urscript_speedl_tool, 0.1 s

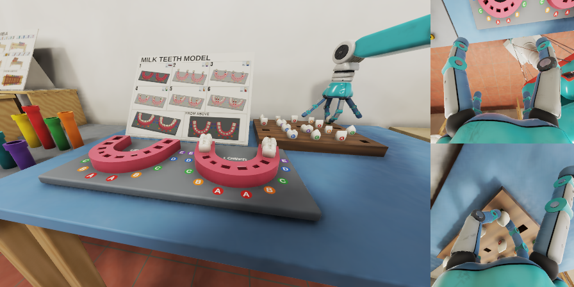R 436 125 542, 0 100 0, -17 0 -99, 15, tips 0 -12 123, 95 0 110, 0 16 123, -92 0 112. L -229 -115 139, 0 100 0, 88 0 48, 126, tips 0 73 123, 73 0 123, 0 -73 123, -73 0 123. Base. Head -29 23. Camera 975, 0 39 92, 100 0 0

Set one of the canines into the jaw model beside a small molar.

speedl(in_tool([-0.007, 0.008, -0.091, 0.00, 0.00, 0.00]), a=5) # right
rq_move(255) # right
set_thumb([0.000, 0.000, 0.000]) # right
set_index([0.000, 0.000, 0.000]) # right
set_middle([0.000, 0.000, 0.000]) # right
set_ring([0.012, 0.000, 0.012]) # right
speedl(in_tool([0.000, 0.000, 0.000, 0.00, 0.00, 0.00]), a=5) # left
rq_move(0) # left
set_thumb([0.000, 0.000, 0.000]) # left
set_index([0.000, 0.000, 0.000]) # left
set_middle([0.000, 0.000, 0.000]) # left
set_ring([0.000, 0.000, 0.000]) # left
set_base([0.000, 0.000, 0.00])
set_head([0.00, 0.00])
